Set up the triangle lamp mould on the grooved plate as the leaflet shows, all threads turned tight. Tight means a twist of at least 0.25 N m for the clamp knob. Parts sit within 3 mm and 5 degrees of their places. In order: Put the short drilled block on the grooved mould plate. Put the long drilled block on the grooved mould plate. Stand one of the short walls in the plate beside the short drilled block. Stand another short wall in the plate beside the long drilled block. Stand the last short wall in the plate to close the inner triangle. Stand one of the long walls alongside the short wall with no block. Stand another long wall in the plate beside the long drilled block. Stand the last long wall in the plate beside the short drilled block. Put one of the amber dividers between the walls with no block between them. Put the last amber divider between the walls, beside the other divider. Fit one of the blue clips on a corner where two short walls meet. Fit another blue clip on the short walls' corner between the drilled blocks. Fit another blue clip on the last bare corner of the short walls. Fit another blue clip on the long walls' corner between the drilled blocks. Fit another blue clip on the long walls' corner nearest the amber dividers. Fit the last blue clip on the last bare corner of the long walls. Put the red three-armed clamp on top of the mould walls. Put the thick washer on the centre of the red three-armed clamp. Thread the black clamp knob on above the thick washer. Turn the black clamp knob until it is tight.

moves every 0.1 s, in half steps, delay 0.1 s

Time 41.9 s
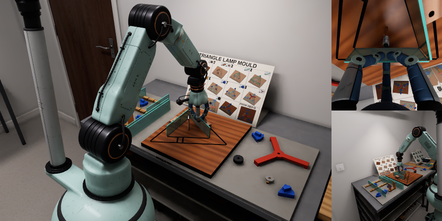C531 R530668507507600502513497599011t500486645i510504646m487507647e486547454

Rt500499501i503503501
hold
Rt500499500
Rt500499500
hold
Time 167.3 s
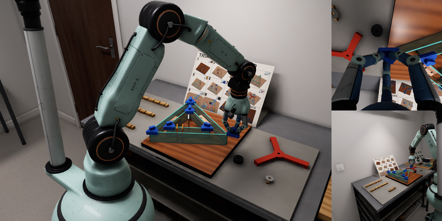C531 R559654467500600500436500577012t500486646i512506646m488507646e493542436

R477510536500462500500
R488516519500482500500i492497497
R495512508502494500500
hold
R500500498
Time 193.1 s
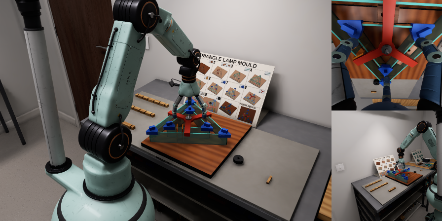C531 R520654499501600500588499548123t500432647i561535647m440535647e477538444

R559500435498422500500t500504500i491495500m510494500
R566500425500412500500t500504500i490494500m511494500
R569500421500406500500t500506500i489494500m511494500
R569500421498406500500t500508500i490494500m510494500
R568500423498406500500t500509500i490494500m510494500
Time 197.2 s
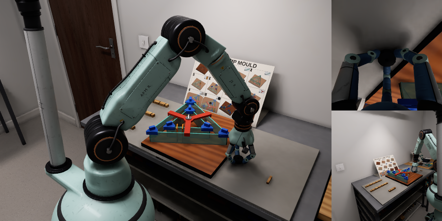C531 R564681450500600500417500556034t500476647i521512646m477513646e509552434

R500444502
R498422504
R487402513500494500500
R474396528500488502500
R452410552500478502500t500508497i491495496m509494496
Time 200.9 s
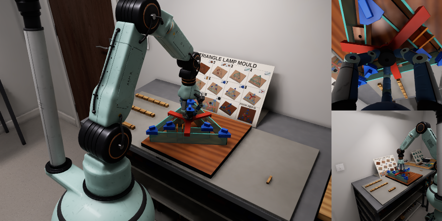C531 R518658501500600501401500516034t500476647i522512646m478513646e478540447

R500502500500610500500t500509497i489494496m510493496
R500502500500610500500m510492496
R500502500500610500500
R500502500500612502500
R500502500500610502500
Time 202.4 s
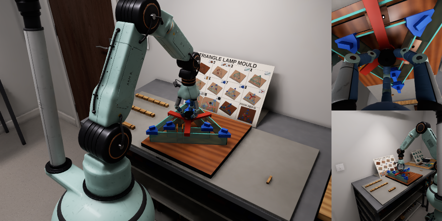C531 R518658501500600500600500492034t500476647i522511646m478513646e478540447

R500502500500608500500
R500502500500610500500
R502502500500610500500
R502502500500608500500
R500502500500608500500
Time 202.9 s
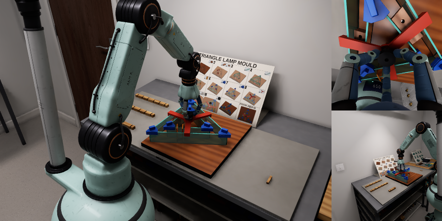C531 R518658501500600500546500411034t500476647i521512646m478512646e478540447

R500502500500610500500
R500502500500608500500
R500502500500602500500t500507497i492496497m507494497
R502502500500564500500t500502499i497499499m503498499
R502502500500524500500t500499500i501501500m499501500
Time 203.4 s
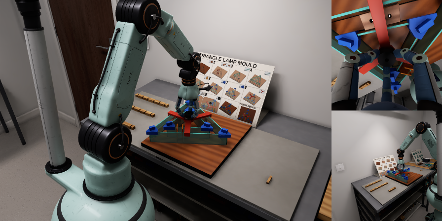C531 R518658501500600501460501408034t500475647i521512646m477513646e478540447

Rt500497500i503502500m498501500
R500502500t500495500i504502500m496502500
Rt500493500i506503500m494503500
Rt500495500i504502500m496503500
Rm499501500
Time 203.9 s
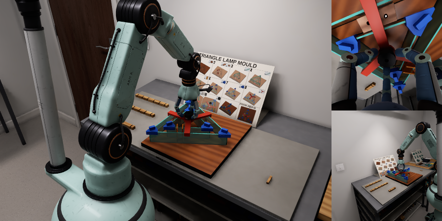C531 R518659501500600501459500409048t500468647i527515646m472516647e479540447

R500500500500492500500
R500500500500454500500
R500500500500414500500
R500500500500394500500
R500500500500390500500
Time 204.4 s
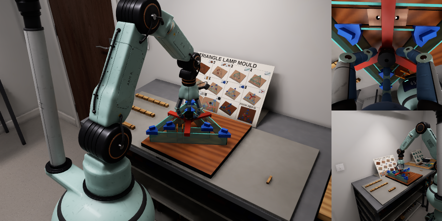C531 R518659501500600500511500401048t500468647i527516646m472516647e479540447

R500500500500388498500
R500500500500388498500
R500500500500390500500
R500500500500390500500
R500500500500392500500
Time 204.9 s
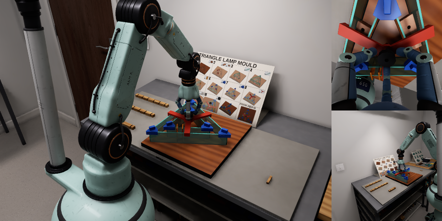C531 R518659501501600500591500458048t500468647i527516646m472516647e478540447

R500500500500390500500
R500500500500390500500
R500500500500390500500
R500500500498390500500
R500500500498390500500
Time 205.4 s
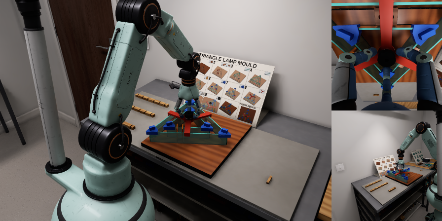C531 R518659501501600500583499556048t500468647i527516646m472516647e478540447

R500500500500390500500
R500500500500390500500
R500500500500390500500
R500500500500390500500
R500500500500390500500
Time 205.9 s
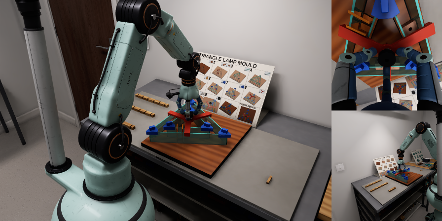C531 R518659501500600500494500600048t500468647i527516646m472516647e478540447

R500500500500390500500
R500500500500390500500
R500500500500390500500
R500500500500390498500
R500500500500390498500
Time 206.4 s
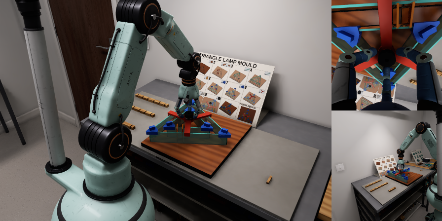C531 R518659501500600501412500547048t500468647i527516646m472516647e478540447

R500500500500390500500
R500500500500390500500
R500500500500390500500
R500500500500398500500t500505500i496498500m504498500
R500500500500436500500
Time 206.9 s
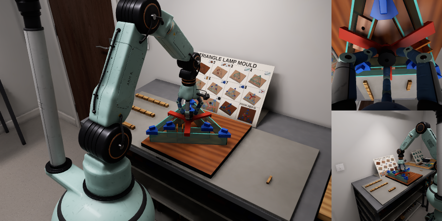C531 R518659501500600500413500450047t500469647i527515646m473516647e479540447

Rt500505500m504497500
Rt500505500i496498500m504497500
Rt500505500i496498500m504497500
R500500500500500500500t500505500i496498500m505498500
Rt500502499i498499499m503499499
Rt500505497i493496497m507496497
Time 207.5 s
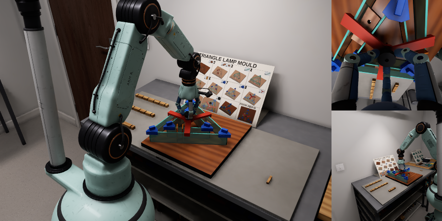C531 R518659501500600500419500442035t500475647i523513647m478513647e479540447

Rt500508496i489494495m511494495
Ri490494496m509494496
Rt500506498i493496497m507496497
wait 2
R500500500500546500500
R500500500500592500500
R500500500500608500500
R500500500500610500500t500507497i490495496m508494496
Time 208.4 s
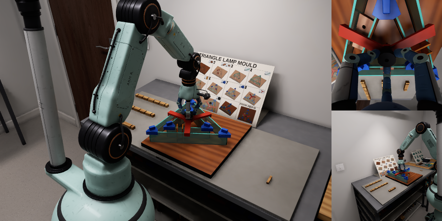C531 R518659501500600501402500481034t500476646i523512646m479513646e479540447

R500500500500610500500t500508497i489495496m509493496
R500500500500610500500m510493495
R500500500500612500500
R502500500500612500500
R502500500500610500500
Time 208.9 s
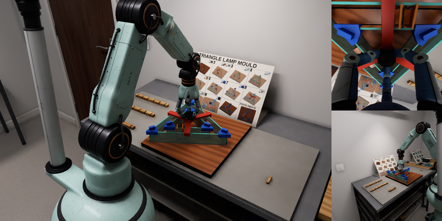C531 R518659501501600501433500574034t500476646i522513646m479513646e478540447

R500500500500610502500
R500500500500610502500
R500500500500610500500i488495495m509492495
R500500500500610500500
R500500500500610500500
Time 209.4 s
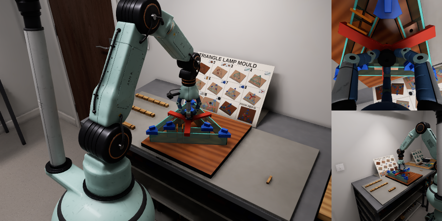C531 R518659501500600500529500596034t500476646i522512646m479512646e479540447

R502500500500610500500
R502500500500610500500
R500500500500610500500
R500500500500610500500
R500500500500610500500
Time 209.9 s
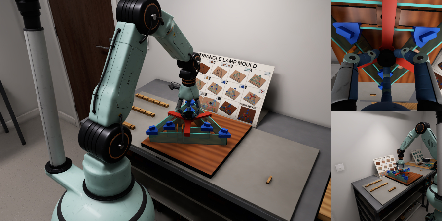C531 R518659501500600500597500524034t500476646i522512646m479512646e479540448

R500500500500610500500
R500500500500612500500
R500500500500610500500
R500500500500610498500
R500500500500610498500
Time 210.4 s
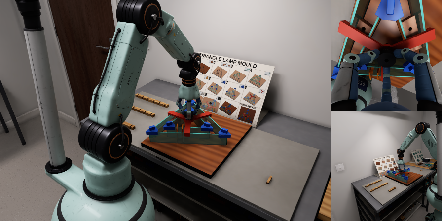C531 R518659501500600500571500429034t500476646i522513646m479512646e479540448

R500500500500610500500
R500500500500610500500
R500500500500610500500
R500500500500604500500t500506498i492496497m507495497
R500500500500566500500t500502499i497499499m503498499
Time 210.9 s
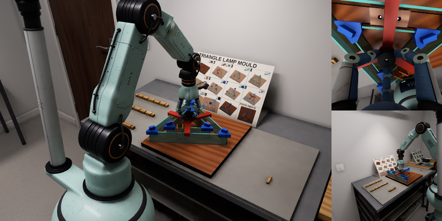C531 R518659501500600500477500403034t500476646i522513646m478512646e479540448

R500500500500524500500t500499500i501501500m499500500
Rt500497500i503502500m497501500
Rt500495500i504502500m496502500
hold
Rt500496500i502501500m497502500
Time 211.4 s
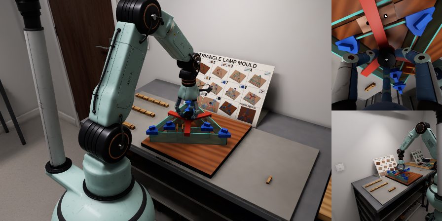C531 R518659501500600500458500409041t500472646i525515646m475514646e479540447

hold
R500500500500492500500i501501500
R500500500500454500500
R500500500500414500500
R500500500500394500500
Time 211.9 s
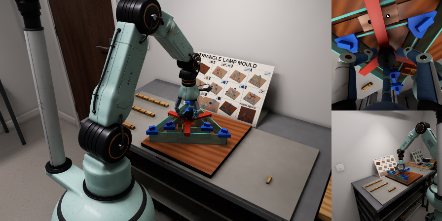C531 R518659501500600500480500402047t500469646i527516646m473515646e479540448

R500500500500390500500
R500500500500390500500
R500500500500390500500
R500500500500390500500
R500500500500390500500
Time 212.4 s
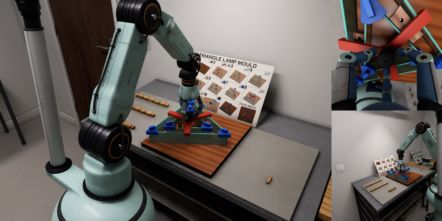C531 R518659501500600500573500432047t500469646i527516646m473515646e479540448

R500500500500390500500
R500500500500390500500
R500500500500388500500
R500500500500390500500
R500500500500390500500
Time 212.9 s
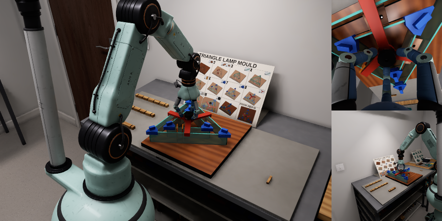C531 R518659501500600500596499529047t500469646i527516646m473515646e479540448

R500500500500392500500
R500500500500392500500
R500500500500390500500
R500500500500390500500
R500500500500390500500
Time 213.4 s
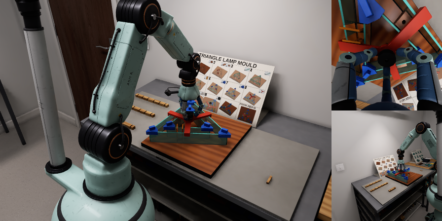C531 R518659501500600501526499597047t500469646i527516646m473515646e479540447

R500500500500390500500
R500500500500390500500
R502500500500390498500
R502500500500390498500
R500500500500390500500
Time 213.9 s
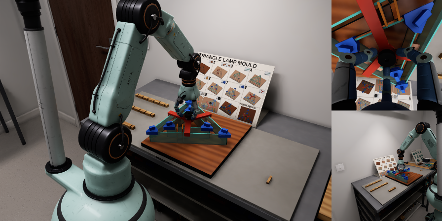C531 R518659501500600501430500572047t500469646i527516646m473515646e479540447

R498500500500390500500
R500500500500390498500
R500500500500390498500
R500500500498390500500
R500500500498398500500t500504500i497498500m504498500
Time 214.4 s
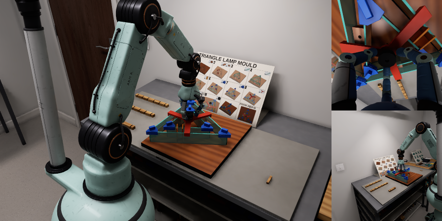C531 R518659501500600500406500467047t500469646i527516646m473515646e479540448

R500500500500436500500
Rt500504500
Rt500504500i497498500m504498500
Rt500504500i497498500
R500500500500500500500t500499500m504498500
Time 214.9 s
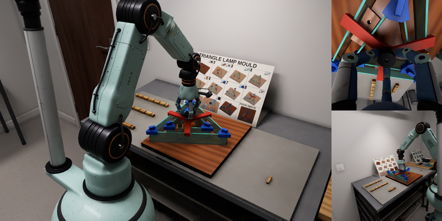C531 R518659501500600500418500442038t500474646i523514646m477513646e479540448

Rt500499500i497498500m499500500
Rt500501500i501500500m501500500
Rt500505499i496498499m505497498
Rt500508498i493496497m509495497
Rt500506498i494497498m508496497
Rt500506498i494496498m508495497
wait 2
R500500500500546500500
R500500500500592500500
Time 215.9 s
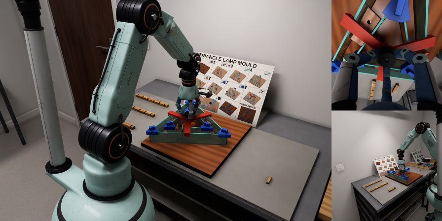C531 R518659501500600500416500445034t500475647i522512646m478513646e479540448

R500500500500608500500t500506498i492497497
R500500500500608500500t500507497i491497496m509494496
R500500500500610500500t500508497i490497496m510493496
R500500500500610500500t500509497i489496496m510492495
R500500500500610500500t500508497
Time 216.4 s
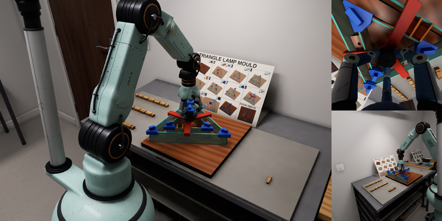C531 R518659501500600500409500541034t500475646i522512646m479513646e479540448

R500500500500610500500
R500500500500610500500
R500500500500612500500
R500500500500610500500
R502500502502610500500
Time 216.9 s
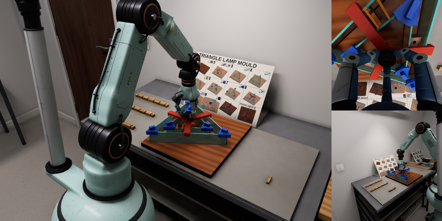C531 R518659501501600500488500599033t500475646i522512646m479513646e479540448

R502500500502612500500
R502500500500610500500i489498496m509492496
R502500500500610500500
R502500500500610500500
R502500500500610500500
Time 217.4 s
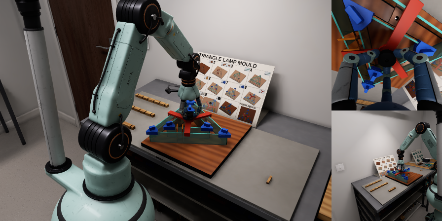C531 R518659501501600500579500562034t500475646i522512646m479512646e479540448

R502500500500612500500
R502500500500610500500
R502500500500610500500
R502500498500610500500
R502500498500610500500
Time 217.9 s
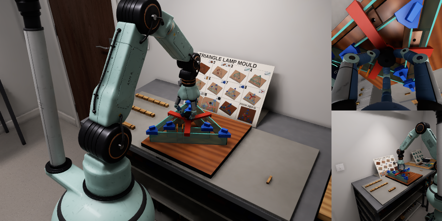C531 R518659502500600500593500464034t500475646i521512646m478512646e479540448

R500500498500610498500
R500500498500610498500
R500500498500610500500
R500500500500610500500
R500500500500610500500
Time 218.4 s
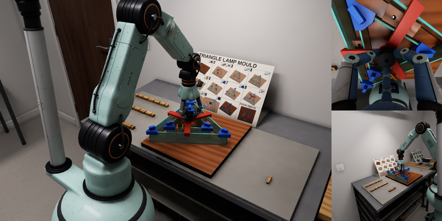C531 R518659501500600500517500401034t500475646i521512646m478512646e479540448

R500500500500602500500t500507498i492498498m508495497
R500500500500564500500t500502499i497499499m503498499
Rt500499500i501500500m499500500
Rt500496500i503501500m497501500
R500500500500500500500t500495500i504503500m496502500
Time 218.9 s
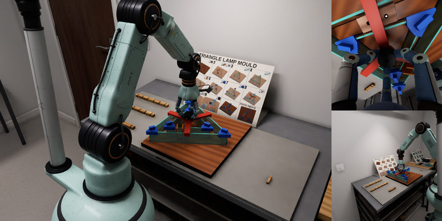C531 R518659501500600500459500409036t500474646i522512646m477513647e479540448

Rt500494500i505504500m495503500
Rt500497500i504503500
hold
R500500500500492500500
R500500500500454500500
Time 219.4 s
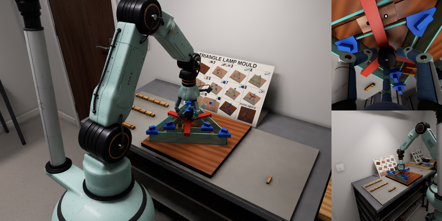C531 R518659501500600500460500409048t500468646i527516646m472516647e479540448

R500500500500414500500
R500500500500394500500
R500500500500390500500
R500500500500390500500
R500500500500388500500
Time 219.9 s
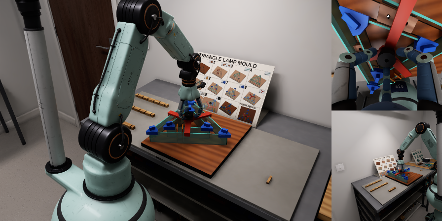C531 R518659501500600500541500409048t500468646i528516646m472516647e479540448

R500500500500390500500
R500500500500390500500
R500500500500390500500
R500500500500390500500
R500500500500390500500
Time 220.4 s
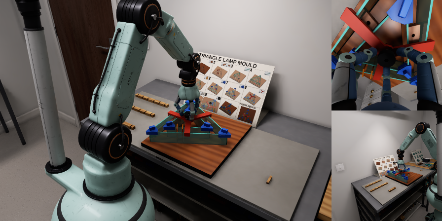C531 R518659501501600500599499488048t500468646i528516646m472516647e479540448

R500500500500390500500
R500500500500390500500
R500500500500392500500
R500500500500392500500
R500500500500390500500
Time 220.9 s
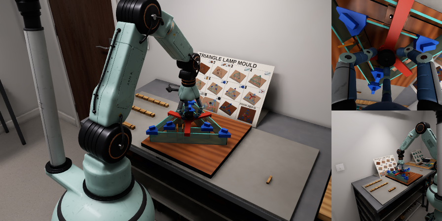C531 R518659501501600500562499579048t500468646i528516646m472516647e479540448

R500500500500390500500
R500500500498390500500
R500500500498390500500
R500500500500390500500
R500500500500392500500
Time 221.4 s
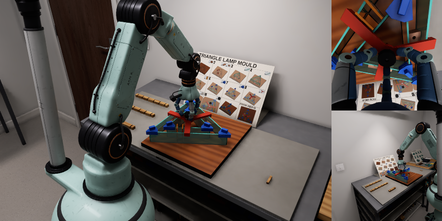C531 R518659501500600500464500593048t500468646i528516646m472516647e479540448

R500500500500392500500
R500500500500390500500
R500500500500388500500
R500500500500392500500
R500500500500390500500
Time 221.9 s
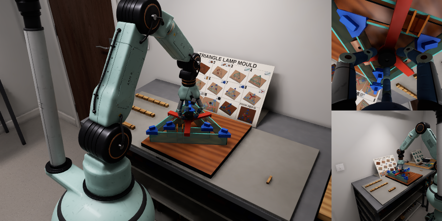C531 R518659501500600500402500517048t500468646i528516646m472516647e479540448

R500500500500390500500
R500500500500396500500t500505500i497498501m505497500
R500500500500436500500
R500500500500476500500t500505500i496498500
Rt500505500i495497500m505497500
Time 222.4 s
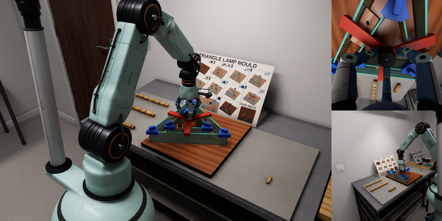C531 R518659501500600500419500442041t500472646i525515647m476514647e479540448

Rt500505500i495497500m505497500
Rt500505500m501500500
Rt500501499i498499499m503499498
Rt500504498i494497497m507496497
Rt500508497i490494495m512493495
Rt500507498i492495497m510494497
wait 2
R500500498500546500500
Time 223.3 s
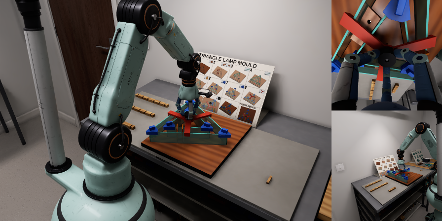C531 R518659502500600500419500441034t500476647i522512647m478512647e479540448

R500500498500592500500
R500500498500610500500
R500500498500610500500t500508497i490495496m510494496
R500500500500610500500i489495496m511493495
R500500500500608500500t500509496i489494495m512493494
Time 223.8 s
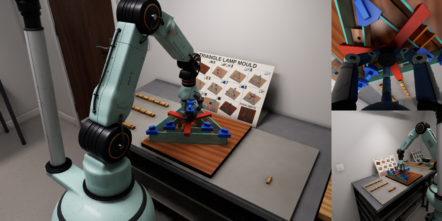C531 R518659501500600500402500522034t500476647i522512647m478513647e479540448

R500500500500610500500
R500500500500610500500m511493495
R500500500500610500500i488495495
R500500500500610500500
R500500500500610500500
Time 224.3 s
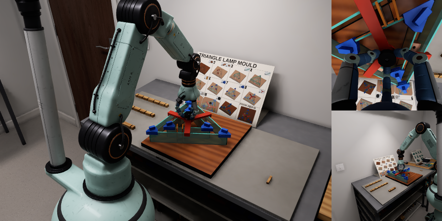C531 R518660501501600500468500595033t500476646i522512646m479512647e479540448

R500500500500610500500
R500500500500610500500
R500500500500610500500
R500500500500612500500
R500500500502610500500
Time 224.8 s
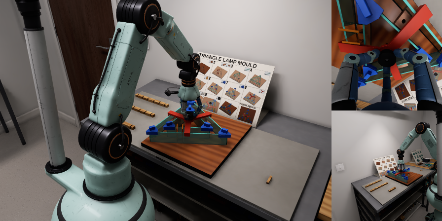C531 R518660501501600500565500576033t500476646i522512646m479512647e479540448

R500500500502610500500
R502500502500610500500
R502500502500610500500
R500500500500610500500
R500500500500612500500
